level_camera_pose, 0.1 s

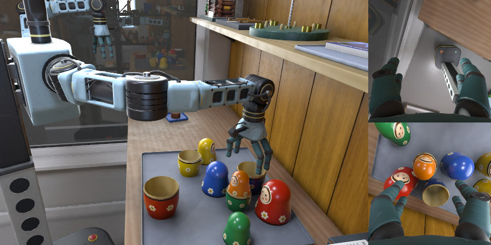R 199 434 697, 0 100 1, -63 -1 78, 97, tips 19 -56 131, 19 57 131, -19 56 131, -19 -57 131. L -390 251 1352, 0 100 0, 58 0 -81, 112, tips 19 66 131, 19 -66 131, -19 -66 131, -19 66 131. Base. Camera 588, 1 41 91, 100 -2 0
R550609424500600501437499578097t500500500i500500500m500500500r500500500 L402563588500600500558500419112t500500500i500500500m500500500r500500500 B500500500

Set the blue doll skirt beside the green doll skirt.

R556613435500600500450500587098i500500499 L403563588500600500558500419112
